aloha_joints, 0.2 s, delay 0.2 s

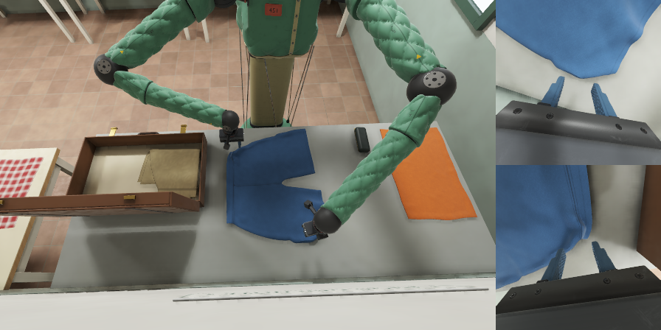R joints 61 59 -98 129 56 -74 74, 499 -236 887, 0 1 -100, 2 -100 -1, 50. L joints 88 19 -119 67 99 -62 -121, 935 94 922, 0 0 -100, -22 98 0, 52. Torso joints 859. Base. Camera 1096 -155 1894, -44 -1 -90, 2 100 -2
[1.528, 0.337, -2.070, 1.177, 1.731, -1.077, -2.109, 0.47, 1.063, 1.032, -1.717, 2.245, 0.978, -1.290, 1.299, 0.46, 0.859, 0.000, 0.000, 0.000]

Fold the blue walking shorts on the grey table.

[1.528, 0.338, -2.070, 1.177, 1.731, -1.077, -2.108, 0.47, 1.042, 1.011, -1.722, 2.217, 0.952, -1.284, 1.308, 0.42, 0.859, 0.000, 0.000, 0.000]
